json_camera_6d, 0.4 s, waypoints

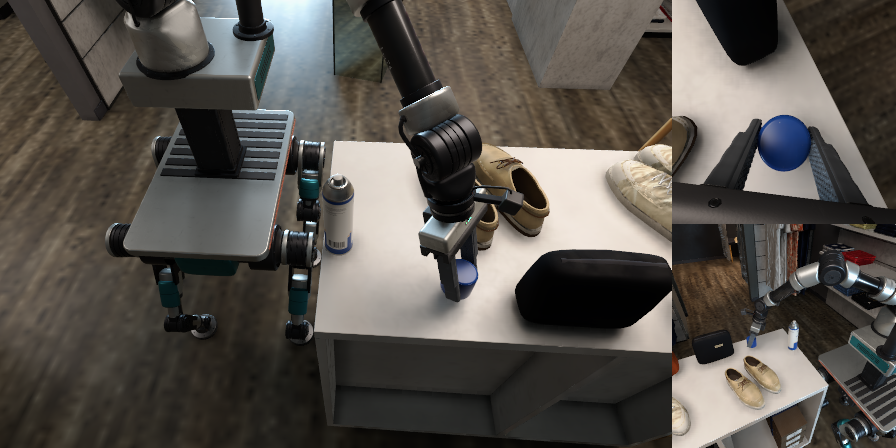R 219 99 710, 27 73 63, -61 63 -47, 53. Camera 679, -1 -61 -79
{"arm": {"position": [0.219, 0.099, 0.710], "rotation": [0.740, 0.256, -0.622, -0.615, 0.632, -0.472], "gripper": 0.053}}

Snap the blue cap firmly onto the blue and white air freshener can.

{"arm": {"position": [0.159, -0.005, 0.620], "rotation": [0.710, 0.287, -0.643, -0.655, 0.605, -0.452], "gripper": 0.050}}
